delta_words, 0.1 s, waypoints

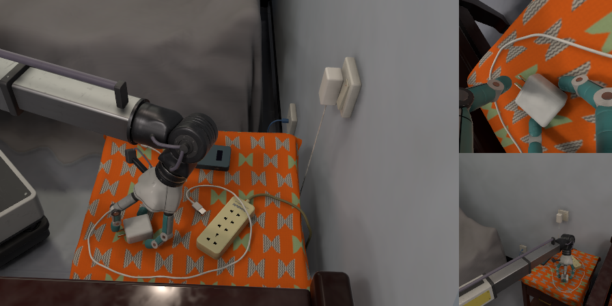R -133 798 522, -44 88 -16, 83 47 29, 66, tips 0 -41 147, 35 20 147, -35 20 147. Camera 1382, 5 74 67, 100 -6 0

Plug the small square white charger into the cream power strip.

R right 0 close 9t500506500i495497500m505498500
